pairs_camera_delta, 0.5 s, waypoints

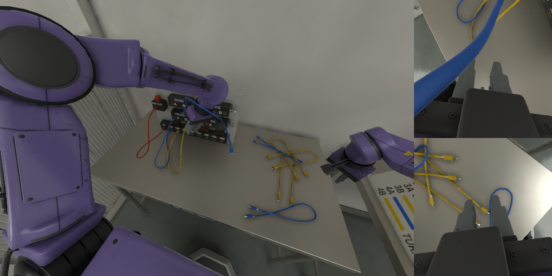R 478 140 518, 25 59 77, 42 65 -63, 25. L -64 -36 575, -39 53 75, 78 -25 58, 25. Base. Head 20 46. Camera 692, 0 -70 -72

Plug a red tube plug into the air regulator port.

R: position x=+0 y=+0 z=+1 | L: position x=+74 y=+68 z=+20 rotation rx=+1.7 ry=-1.2 rz=-1.9 | base forward=+0 left=+0 turn_left=+0.0 | head pan=-0.1 tilt=+0.0
